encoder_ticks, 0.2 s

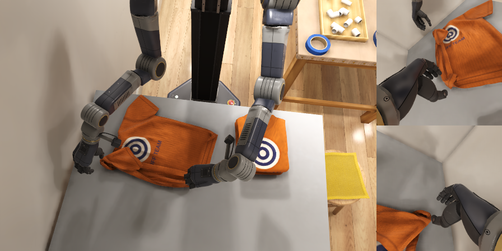R joints -1 27 26 77 -13 -65 2, 573 -362 871, 0 0 -100, 89 -45 0, 46, tips 15 17 124, 21 77 125, 4 77 125, -12 78 122, -27 79 109. L joints 5 47 -27 47 55 -78 -73, 571 38 869, 0 0 -100, -10 100 0, 46, tips 15 -16 124, 21 -77 125, 4 -78 125, -13 -78 121, -28 -79 109. Torso joints 655. Base. Camera 797 34 1890, -38 -6 -92, -13 99 -1
2036,2357,2342,2926,1898,1311,2073,46,15,17,124,21,77,125,4,77,125,-12,78,122,-27,79,109,2103,2577,1739,2587,2670,1157,1216,46,15,-16,124,21,-77,125,4,-78,125,-13,-78,121,-28,-79,109,655,0,0,2048

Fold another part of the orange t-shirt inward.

2028,2334,2340,2957,1916,1301,2060,46,15,16,124,21,78,125,4,78,125,-13,77,122,-28,79,110,2112,2564,1736,2610,2667,1146,1218,46,15,-15,125,21,-77,125,4,-78,126,-13,-78,121,-28,-79,109,655,0,0,2048
